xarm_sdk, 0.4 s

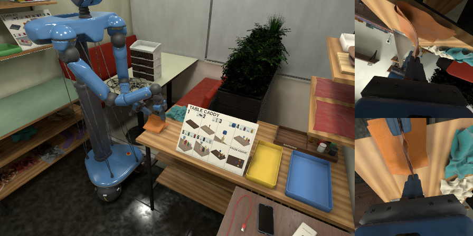R 599 11 91, 19 8 -98, -2 100 8, 2. L 489 8 97, 96 1 -28, -7 97 -22, 2. Base. Camera 1253 -1009 915, -39 73 -56, 88 48 2
right.set_servo_cartesian([598.9, 11.3, 91.2, 175.3, 10.8, -179.6])
right.set_gripper_position(20)
left.set_servo_cartesian([489.2, 8.1, 97.4, -142.3, 69.2, -140.0])
left.set_gripper_position(20)
base.move(0.0, 0.0, 0.0)

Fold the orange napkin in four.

right.set_servo_cartesian([600.0, 26.3, 80.4, 184.5, 10.8, -176.9])
right.set_gripper_position(0)
left.set_servo_cartesian([487.7, 22.7, 84.2, -123.1, 54.6, -118.1])
left.set_gripper_position(2)
